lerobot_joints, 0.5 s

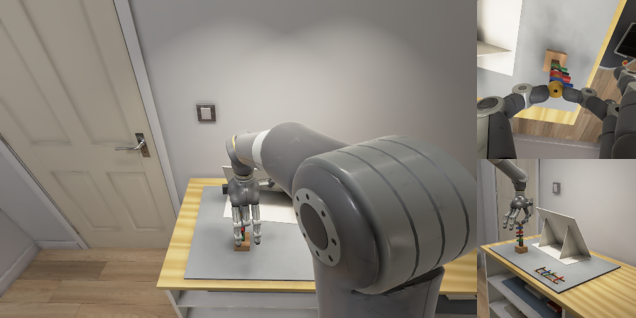R joints -49 13 -23 109 -13 70 167, 475 225 997, -1 -1 -100, -95 -30 1, 17, tips 0 -22 158, 30 95 176, 0 18 160, -30 95 176. Torso joints 690. Base. Camera 26 170 1575, 80 12 -59, 15 -99 0
{"j1.pos": -48.7, "j2.pos": 13.0, "j3.pos": -22.9, "j4.pos": 109.4, "j5.pos": -13.4, "j6.pos": 69.9, "j7.pos": 166.6, "grip.pos": 11, "thumb_x.pos": 0.0, "thumb_y.pos": -22.3, "thumb_z.pos": 158.3, "index_x.pos": 30.3, "index_y.pos": 95.4, "index_z.pos": 176.2, "middle_x.pos": 0.0, "middle_y.pos": 18.4, "middle_z.pos": 160.4, "ring_x.pos": -30.3, "ring_y.pos": 94.7, "ring_z.pos": 175.8, "t1.pos": 689.9, "forward.pos": 0.0, "left.pos": 0.0, "turn_left.pos": 0.0}

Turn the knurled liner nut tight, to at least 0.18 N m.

{"j1.pos": -45.1, "j2.pos": 12.6, "j3.pos": -18.6, "j4.pos": 109.4, "j5.pos": -15.1, "j6.pos": 69.8, "j7.pos": 137.1, "grip.pos": 17, "thumb_x.pos": 0.0, "thumb_y.pos": -27.3, "thumb_z.pos": 158.3, "index_x.pos": 30.3, "index_y.pos": 97.3, "index_z.pos": 175.2, "middle_x.pos": 0.0, "middle_y.pos": 23.8, "middle_z.pos": 160.5, "ring_x.pos": -30.3, "ring_y.pos": 96.5, "ring_z.pos": 174.8, "t1.pos": 689.9, "forward.pos": 0.0, "left.pos": 0.0, "turn_left.pos": 0.0}
